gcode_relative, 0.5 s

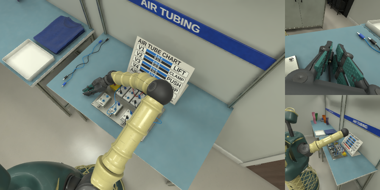R 672 -70 35, -21 84 -50, 97 24 0, 13. Base. Camera 90 -446 1191, 43 0 -90, -1 -100 0

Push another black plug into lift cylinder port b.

G91 G1 X-19.9 Y-12.3 Z116.8 A-3.3 B-5.0 C12.5 S0.0
